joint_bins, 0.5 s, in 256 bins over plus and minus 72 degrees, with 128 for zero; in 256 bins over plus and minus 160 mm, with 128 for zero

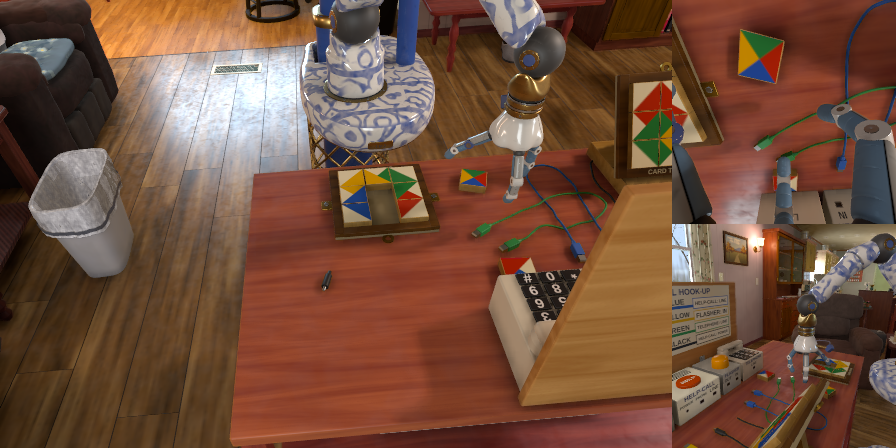R joints -15 33 21 103 -15 48 -9, 454 237 857, -1 -1 -100, 61 79 -1, 126, tips 0 -112 126, 44 25 147, -44 25 147. Torso joints 477. Base. Camera 1126 -129 1426, -72 4 -69, 10 99 -4

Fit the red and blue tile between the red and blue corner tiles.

123 151 108 83 141 146 176 225 128 128 128 128 128 128 128 128 128 128 128 128 128
